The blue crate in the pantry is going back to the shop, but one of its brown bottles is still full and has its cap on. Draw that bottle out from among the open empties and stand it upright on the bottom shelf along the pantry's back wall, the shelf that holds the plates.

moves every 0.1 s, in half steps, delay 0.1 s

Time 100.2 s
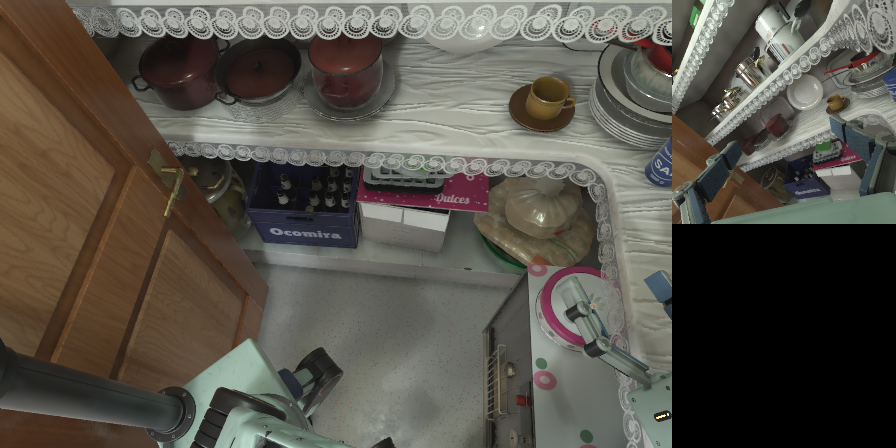C562 R568632299477507597589542518138e504591237

hold
R500504500
R500512500e500512500
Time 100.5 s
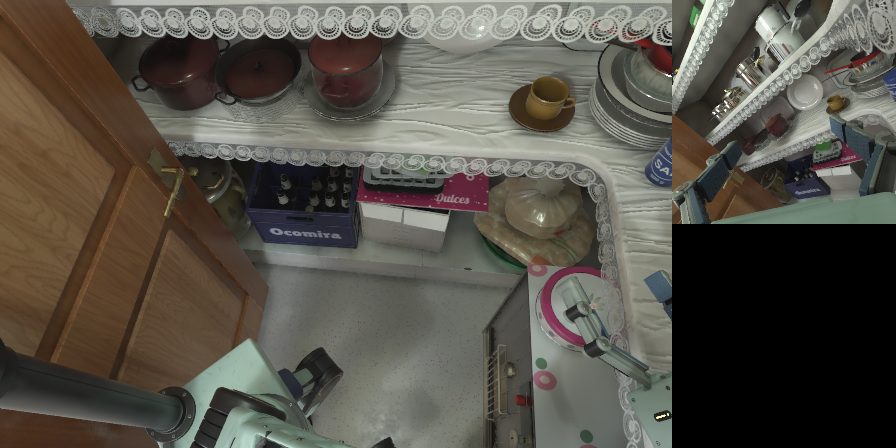C562 R568632299477507597589542518138e505591237

R500522500e500524500
R500532500e500534500
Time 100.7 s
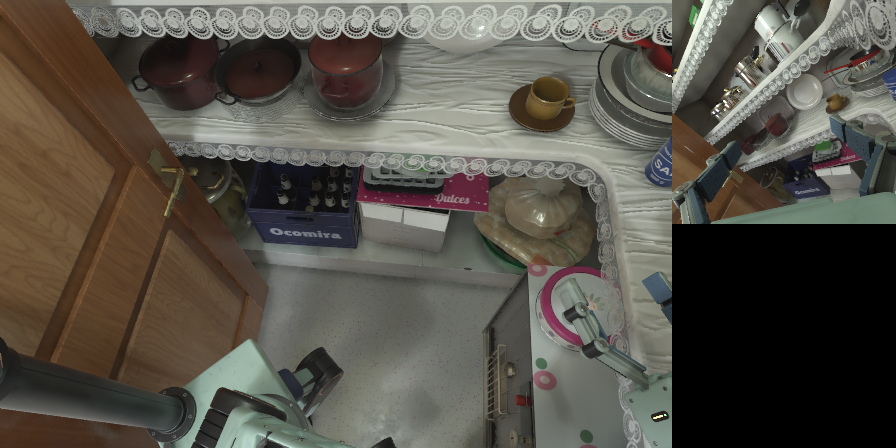C562 R568634299477507597589542518138e505592237

R500540500e500540500
R500552500e503546500
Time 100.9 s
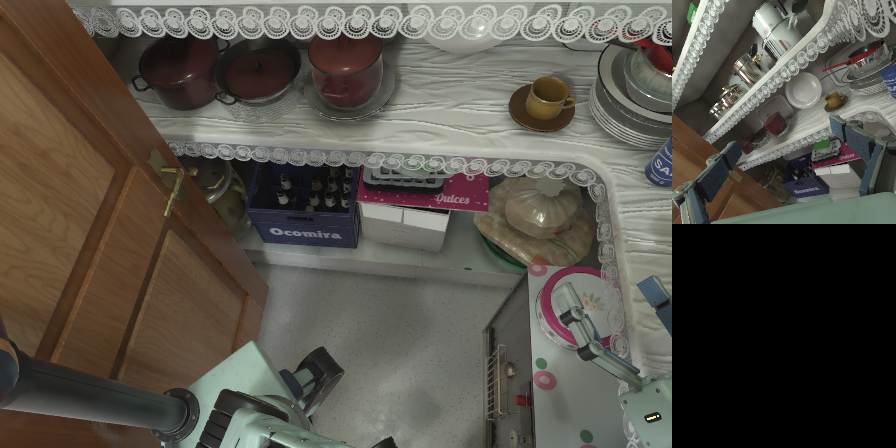C562 R568639299477507597589542518138e505598237

R500554500e503548500
R500548500e503544500
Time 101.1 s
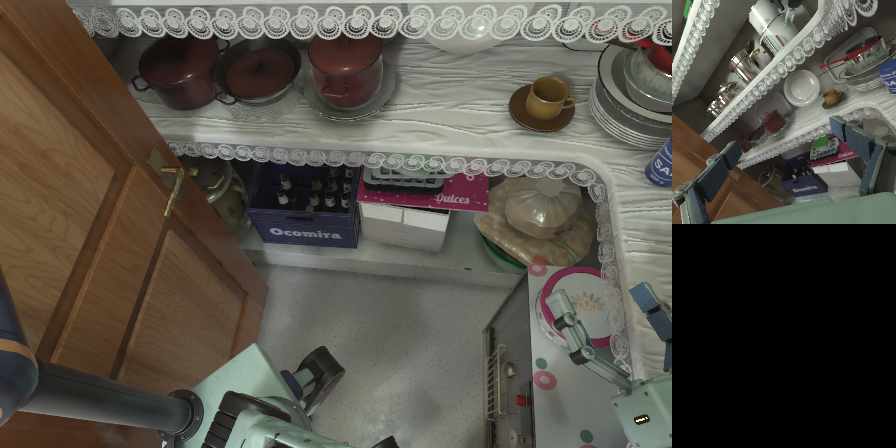C562 R568643299477507597589542518138e505600237

R500540500e500540500
R500540500e500540500
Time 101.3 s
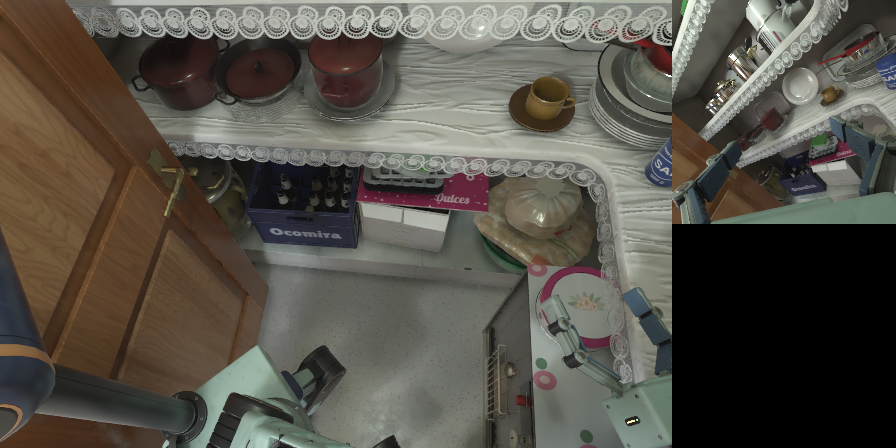C562 R568648299477507597589542518138e505605237

R500538500e500540500
R500538500e500540500
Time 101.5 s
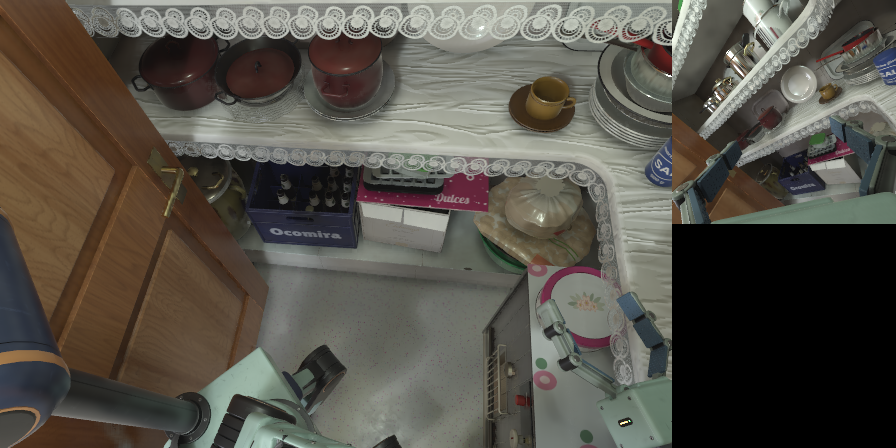C562 R568654299477507597589542518138e505612237

R500542500e500542500
R500540500e500542500
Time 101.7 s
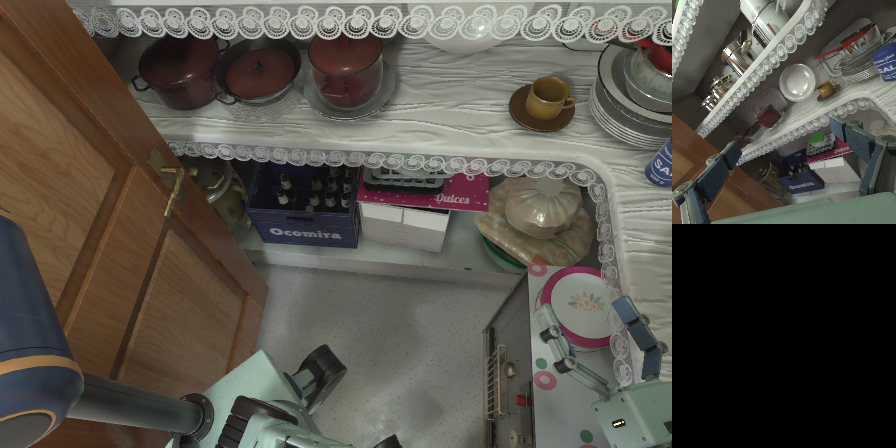C562 R568657299477507597589542518138e505614237

R500542500e500542500
R500540500e500540500
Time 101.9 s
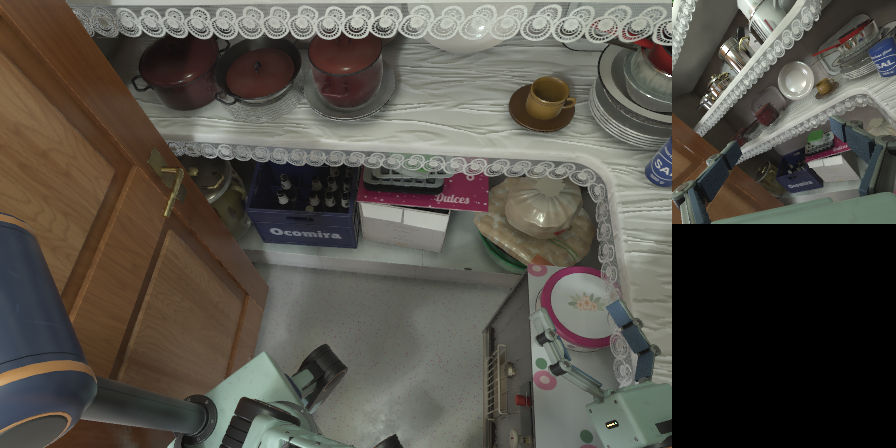C562 R568662299477507597589542518138e505621237

R500542500e500540500
R500538500e500540500
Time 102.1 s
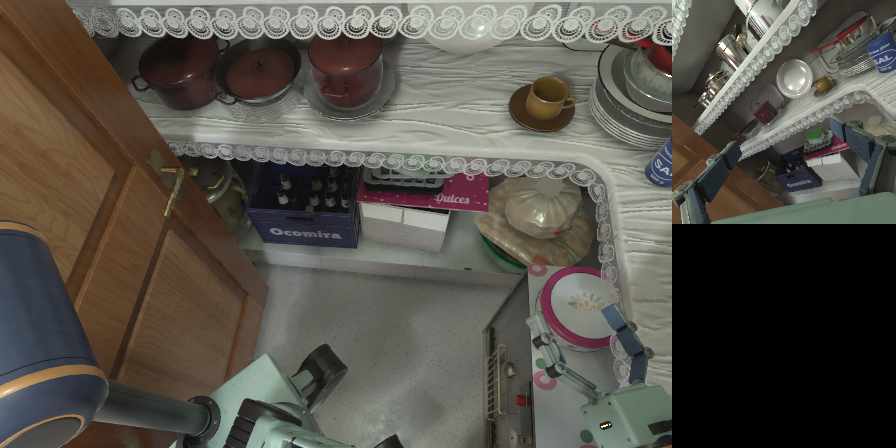C562 R568667299477507597589542518138e505625237

R500540500e500542500
R500542500e500542500
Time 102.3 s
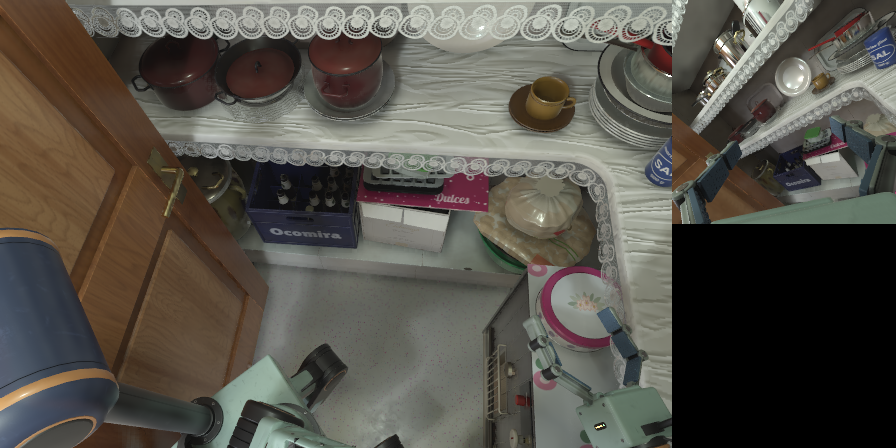C562 R568671299477507597589542518138e505630237

R500540500e500540500
R500540500e500540500
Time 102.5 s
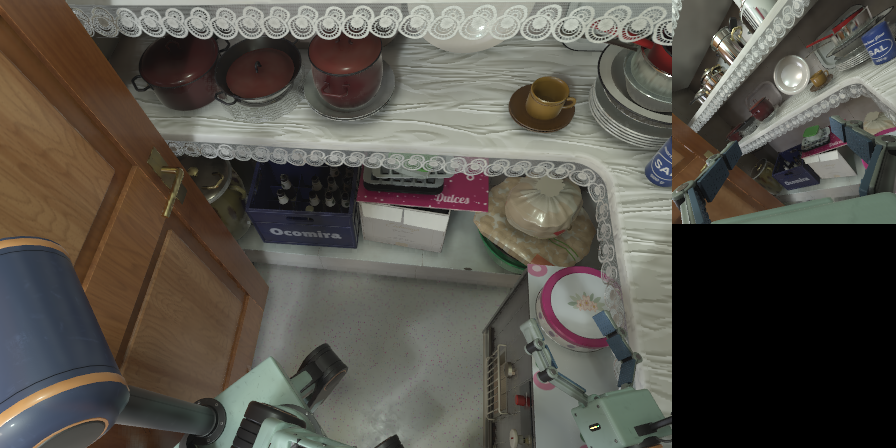C562 R568676299477507597589542518138e505634237

R500532500e497538500
R500522500e496532502
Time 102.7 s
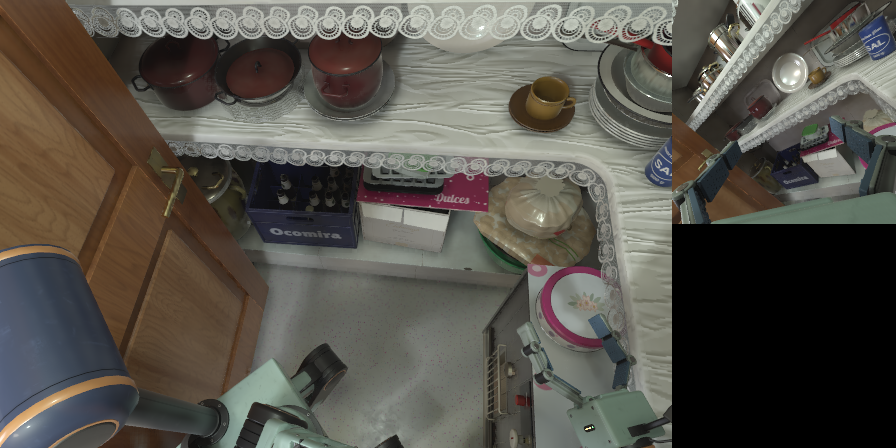C562 R568680299477507597589542518138e505638237

hold
R500502500
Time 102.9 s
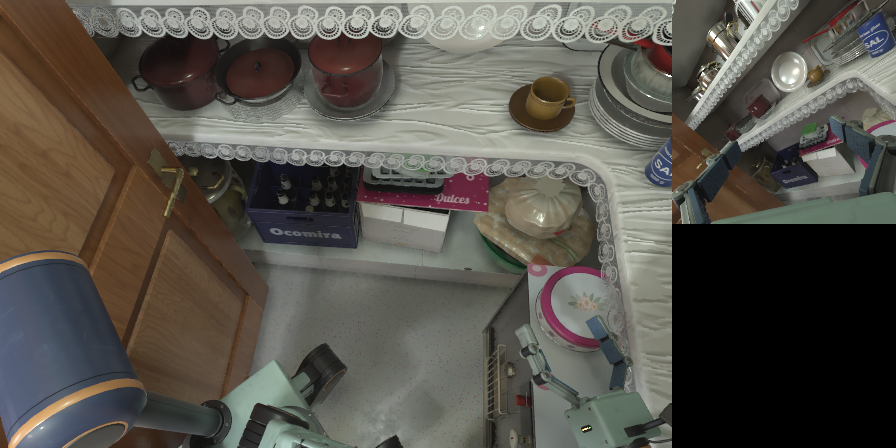C562 R568681299477507597589542518138e505640237

hold
hold
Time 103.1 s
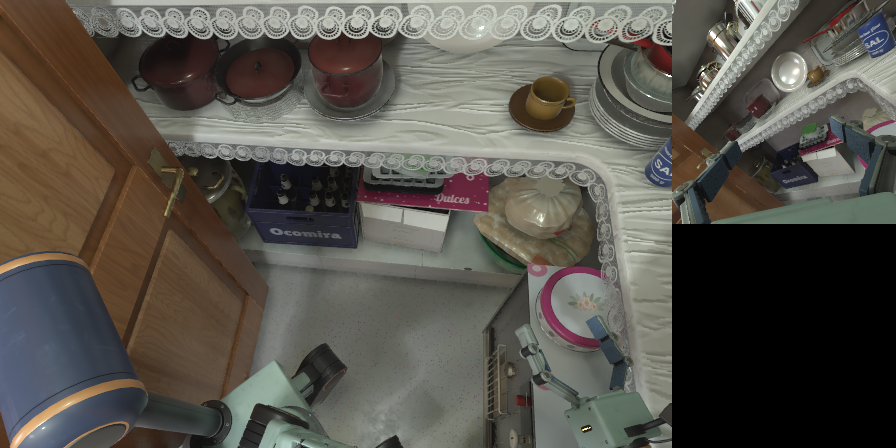C562 R568681299477507597589542518138e504640237

hold
R491510509498500499500
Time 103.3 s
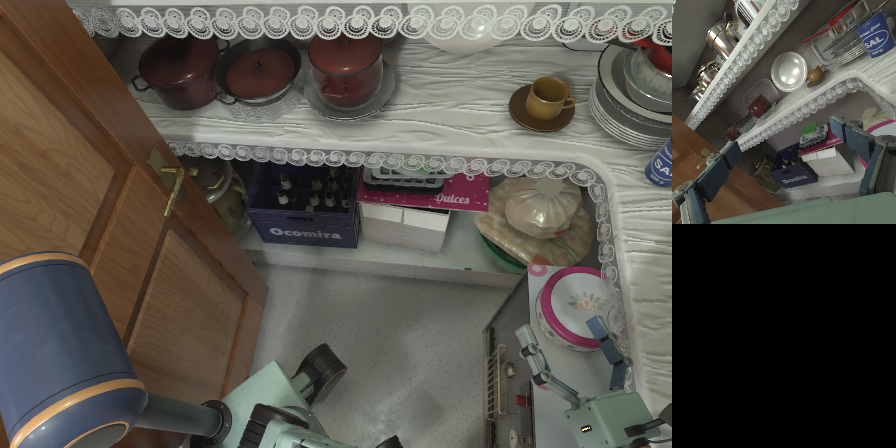C562 R568681299477507597589542518138e504640237

R483518517497500498497
R472526529495498496500
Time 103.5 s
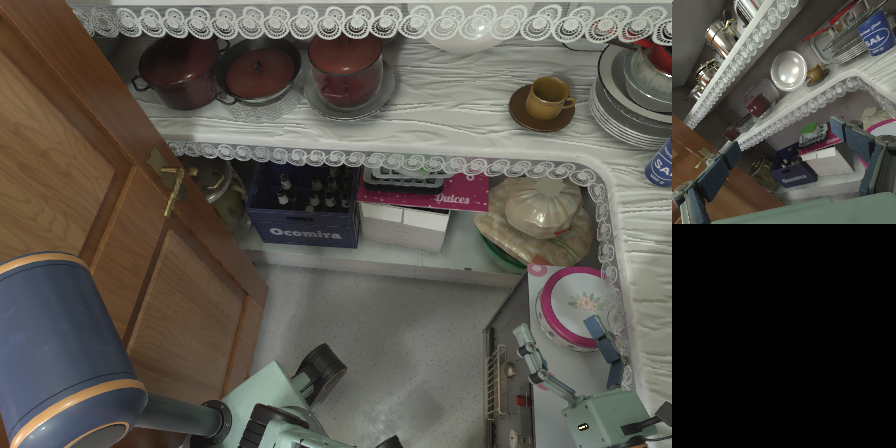C562 R566683301477508597589542518138e503639238

R463534537494498495493
R451544551490496493500
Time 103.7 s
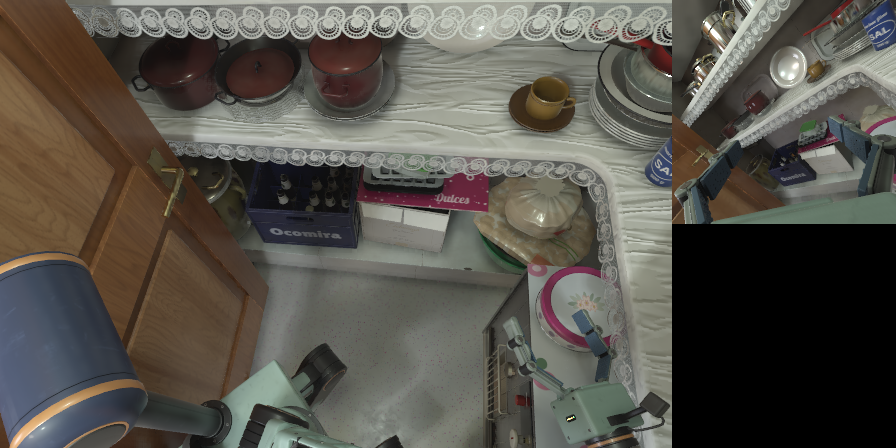C562 R562686305476511597590541518131e502637240

R444550556488496493497
R440554562486496492500
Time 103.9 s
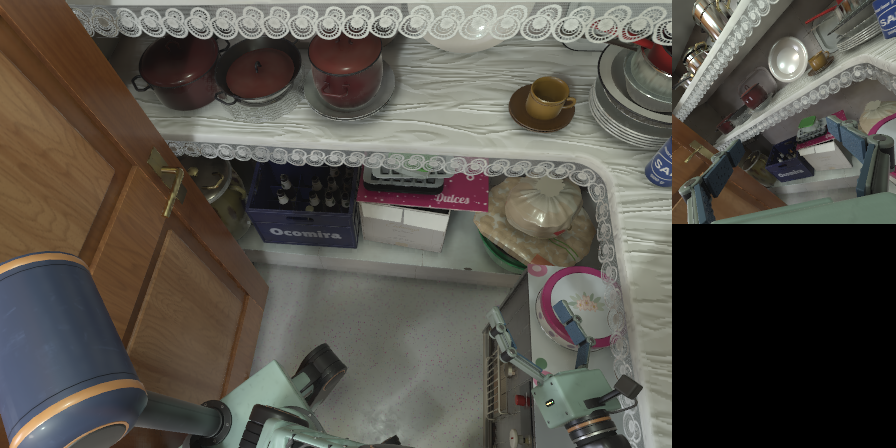C562 R556692311475515596590539517128e499635243

R437556563487496491497
R436558564487496491500
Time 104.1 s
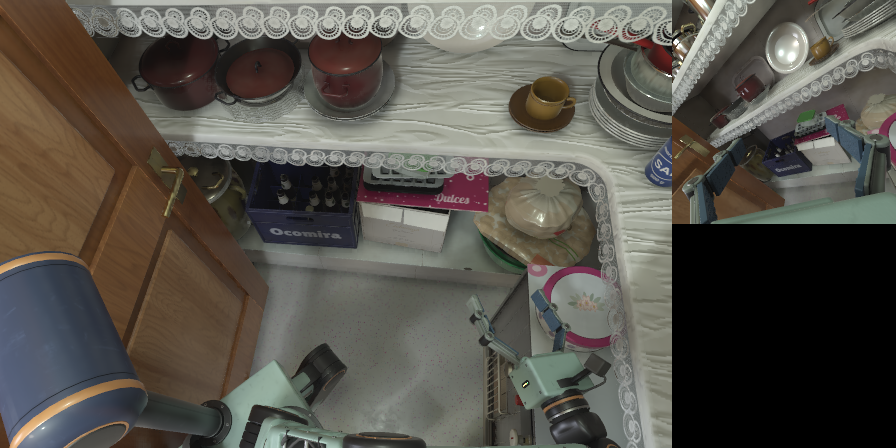C562 R551696316475519595591537517126e497634245

R437558563486496492497
R438556561486496492500
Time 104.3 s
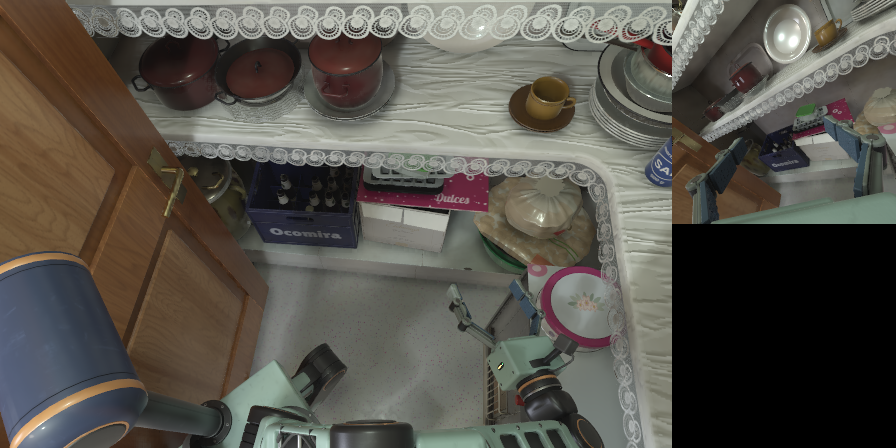C562 R544702323474524594592535516123e495631248

R438556561487498491496
R436556564487498491500
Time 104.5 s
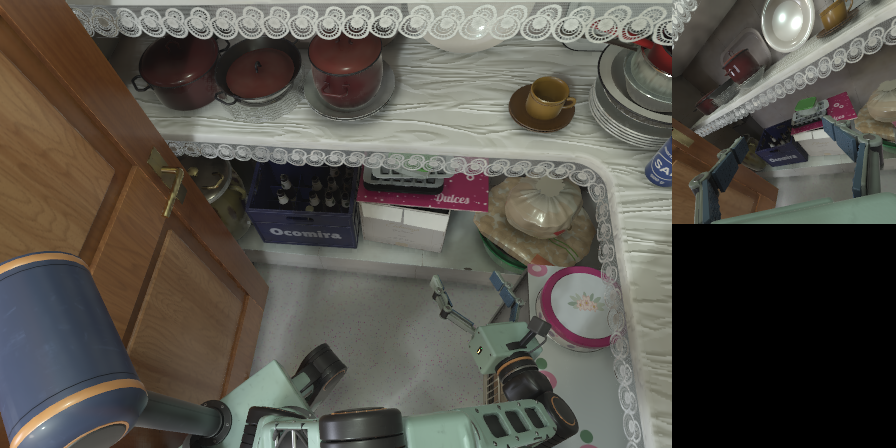C562 R537709330474529592593533516120e492630251

R437556563486496492497
R437558563486496492500
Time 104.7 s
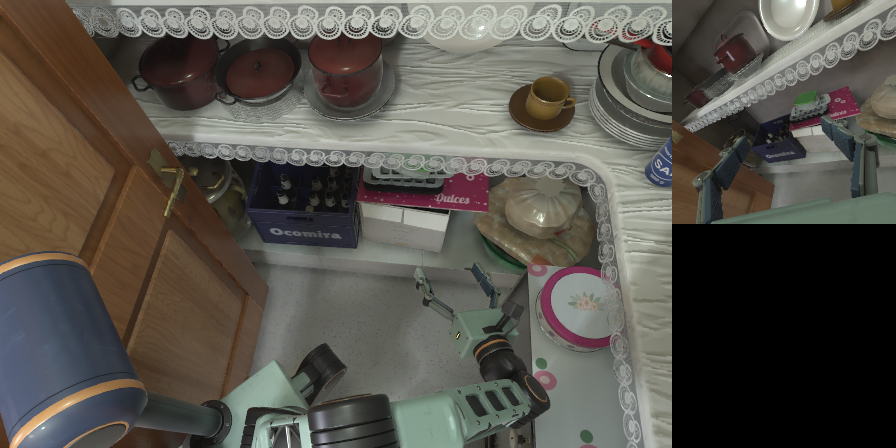C562 R530715336474534590594530515115e490628254

R437556563487496491497
R437554563487496491500
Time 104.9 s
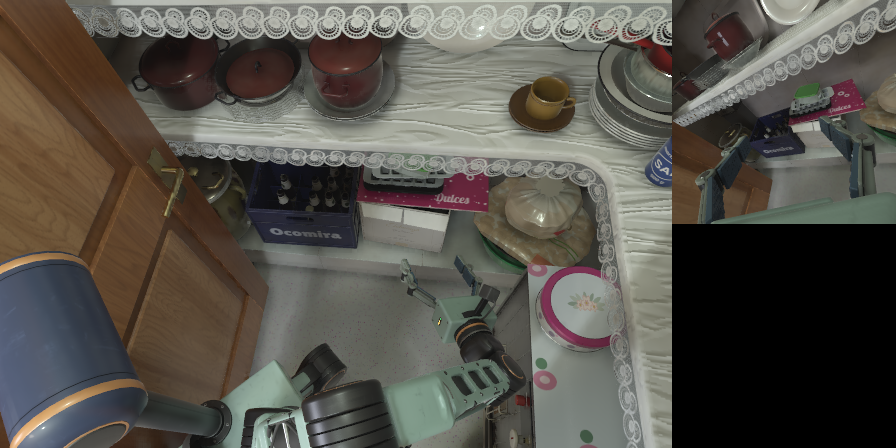C562 R522722345474541588595527515110e488628258

R437556563487498491496
R437558563486498492500
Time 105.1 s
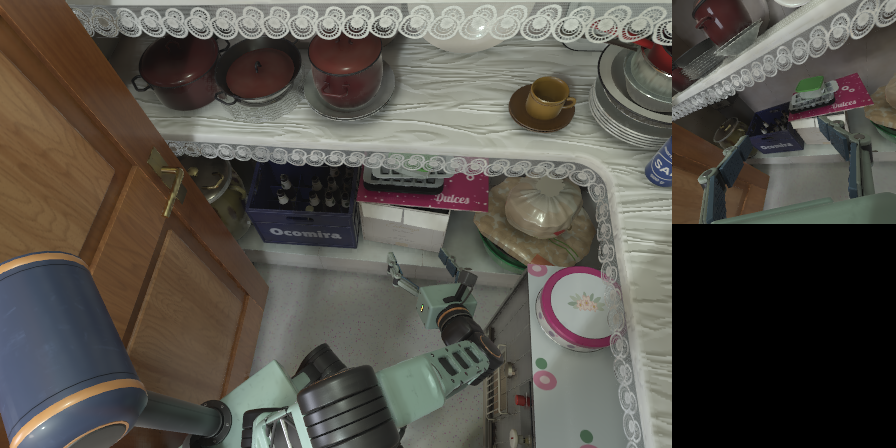C562 R515729352474546585596525515106e488628261

R440556562488498493497
R437556566489496492500
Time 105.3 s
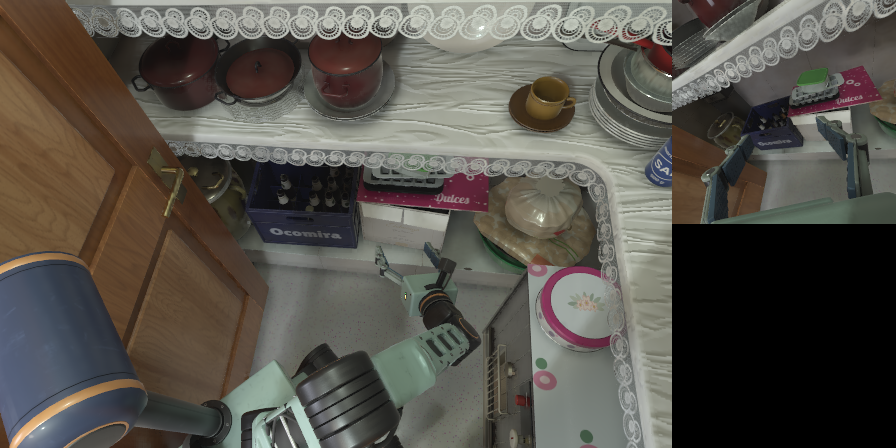C562 R508735359475550583596523515102e489628265

R436556564487496491497
R437556563487498491500e514516538
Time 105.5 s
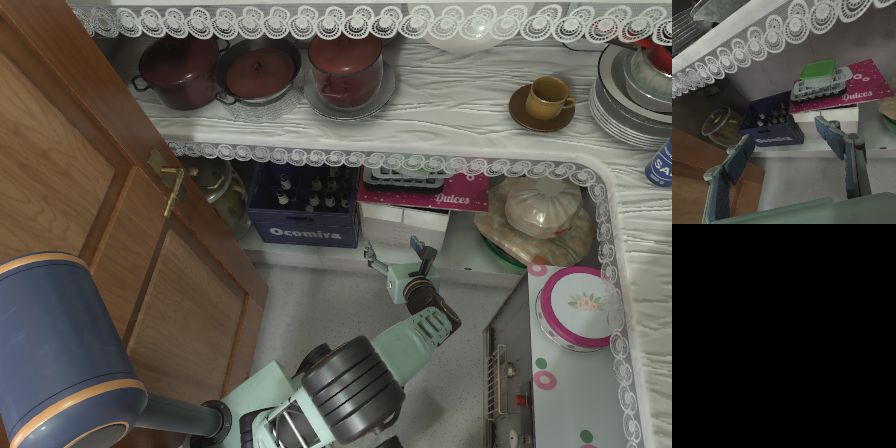C562 R503740364475554581596521516101e490629267

R437556563487498491497
R438554561489498492500
